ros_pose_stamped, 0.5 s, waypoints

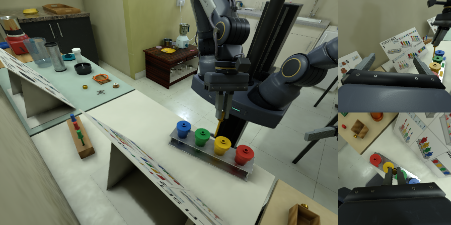R 441 93 1021, 25 30 -92, 77 -64 0, 12. L 435 341 1078, 82 -57 -7, -56 -75 -35, 110. Base. Camera 830 218 1329, -58 -50 -64, -68 73 5
right_pose: {position: {x: 0.4406, y: 0.0927, z: 1.0214}, orientation: {x: -0.886, y: -0.419, z: -0.180, w: 0.082}}
right_gripper: {position: 0.0115}
left_pose: {position: {x: 0.4352, y: 0.3407, z: 1.0783}, orientation: {x: 0.646, y: -0.343, z: 0.676, w: 0.085}}
left_gripper: {position: 0.1100}
base: {forward: 0.0000, left: 0.0000, turn_left: 0.000}

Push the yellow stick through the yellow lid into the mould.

right_pose: {position: {x: 0.4217, y: 0.1216, z: 1.0174}, orientation: {x: -0.885, y: -0.421, z: -0.180, w: 0.084}}
right_gripper: {position: 0.0000}
left_pose: {position: {x: 0.4352, y: 0.3405, z: 1.0784}, orientation: {x: 0.646, y: -0.343, z: 0.676, w: 0.085}}
